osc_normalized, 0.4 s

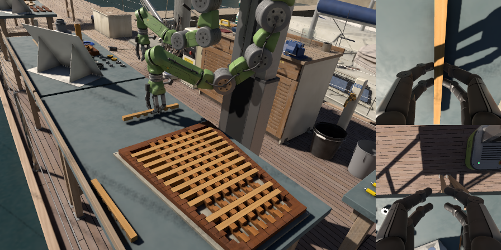R 215 -608 85, 0 0 -100, 0 100 0, 23, tips 18 -19 146, 18 19 146, -18 19 146, -18 -19 146. L 434 -74 28, 0 0 -100, 0 100 0, 11, tips 18 14 146, 18 -13 146, -18 -14 146, -18 14 145. Base. Camera 992 885 633, -53 -67 -52, -81 58 7

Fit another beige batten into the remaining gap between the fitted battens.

[0.000, 0.000, 0.000, 0.000, 0.000, 0.000, 0.64, 0.000, 0.000, 0.000, 0.000, 0.000, 0.000, 0.000, 0.000, 0.000, 0.000, 0.000, 0.000, -0.002, 0.001, 0.184, 0.000, 0.000, 0.000, 0.99, 0.000, 0.000, 0.000, 0.000, 0.000, 0.000, 0.000, -0.005, 0.007, 0.000, 0.000, 0.000, 0.000, 0.000, 0.000]
